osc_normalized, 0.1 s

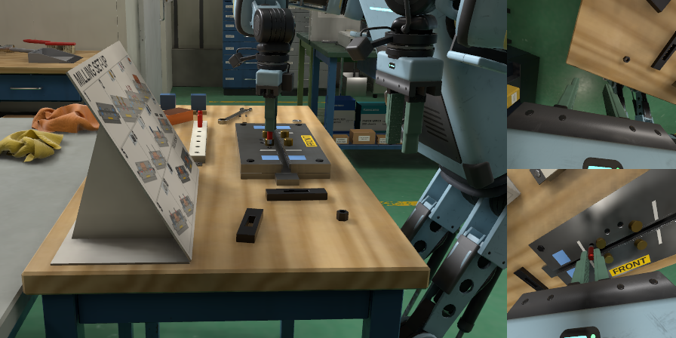R 383 -47 82, 0 0 -100, -40 -92 0, 10. L 301 404 163, 0 0 -100, 0 -100 0, 44. Base. Camera 688 1178 375, -20 -93 -30, -98 21 2

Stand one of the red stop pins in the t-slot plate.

[0.000, 0.000, -0.012, 0.000, 0.000, 0.000, 0.99, 0.000, 0.000, 0.000, 0.000, 0.000, 0.000, 0.19, 0.000, 0.000, 0.000]
